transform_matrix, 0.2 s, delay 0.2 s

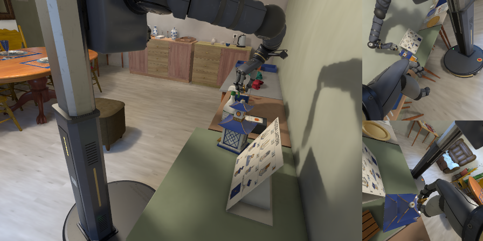R 495 -324 300, 0 0 -100, -90 43 0, 12, tips 15 34 124, 23 61 125, 6 61 125, -10 42 56, -22 42 51. L 396 295 401, 2 -1 -100, 27 96 0, 36, tips 15 -21 124, 24 -72 125, 6 -72 125, -10 -40 66, -22 -39 59. Base. Camera -371 -740 607, 66 59 -47, 69 -72 6
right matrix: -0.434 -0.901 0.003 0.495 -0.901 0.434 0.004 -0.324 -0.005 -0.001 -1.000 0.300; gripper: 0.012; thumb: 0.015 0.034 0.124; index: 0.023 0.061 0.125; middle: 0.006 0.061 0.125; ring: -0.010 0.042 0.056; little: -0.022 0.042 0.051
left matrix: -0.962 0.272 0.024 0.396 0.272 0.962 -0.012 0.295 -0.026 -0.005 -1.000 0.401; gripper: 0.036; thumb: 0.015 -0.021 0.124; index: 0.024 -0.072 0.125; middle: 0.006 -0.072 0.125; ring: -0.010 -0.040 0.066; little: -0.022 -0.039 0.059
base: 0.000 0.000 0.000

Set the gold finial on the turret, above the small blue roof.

right matrix: -0.370 -0.929 0.003 0.496 -0.929 0.370 0.004 -0.327 -0.005 -0.001 -1.000 0.284; gripper: 0.000; thumb: 0.016 0.043 0.121; index: 0.022 0.056 0.123; middle: 0.006 0.057 0.123; ring: -0.011 0.042 0.056; little: -0.022 0.041 0.051
